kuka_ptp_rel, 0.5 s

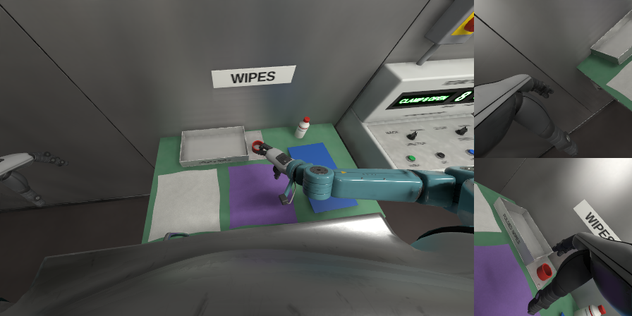R joints 37 58 -84 129 -16 -54 73, 374 -161 145, 34 4 -94, 85 42 32, 96, tips 15 -12 123, 24 105 124, 6 106 125. L joints -67 67 61 124 68 -51 17, 329 478 263, 0 0 -100, -100 0 0, 96, tips 15 12 123, 24 -105 124, 6 -106 125. Torso joints 465. Base. Head -7 58. Camera 94 -8 667, 52 -6 -85, -12 -99 0

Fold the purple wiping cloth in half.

R: PTP_REL {A1 -7.95, A2 5.80, A3 3.92, A4 2.87, A5 11.08, A6 -13.35, A7 14.49}
